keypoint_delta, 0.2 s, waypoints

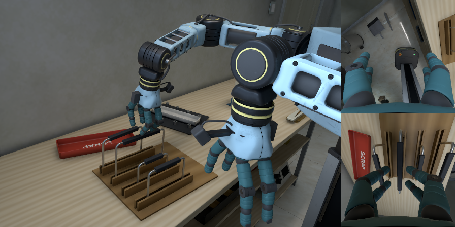R -54 400 762, -11 99 13, 66 17 -73, 32, tips 19 -24 131, 19 24 131, -19 24 131, -19 -24 131. L 133 311 385, 0 100 0, -30 0 95, 112, tips 19 66 131, 19 -66 131, -19 -66 131, -19 66 131. Base. Camera 585, 3 42 91, 100 -8 0

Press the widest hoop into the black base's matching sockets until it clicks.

R499510501505500495496498504t500506500i500495500m500495500r500505500 L500500500 B500500500
